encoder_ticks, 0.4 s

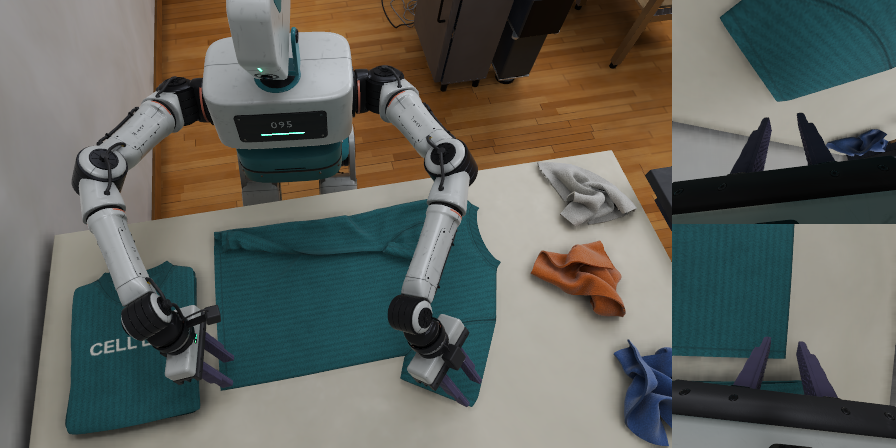R joints 115 19 -124 54 -45 69 -71, 646 -135 882, 18 29 -94, 98 4 20, 42. L joints 109 21 -123 54 -100 75 -95, 711 352 875, 39 50 -77, -78 62 0, 42. Torso joints 197. Base. Camera 837 98 1871, -46 1 -89, 6 100 -2
3358,2269,639,2665,1537,2830,1244,42,3292,2285,650,2657,915,2902,968,42,197,0,0,2048

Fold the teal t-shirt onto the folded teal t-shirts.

3287,2229,637,2544,1580,2877,1330,42,3229,2212,646,2538,919,2924,1006,42,197,0,0,2048
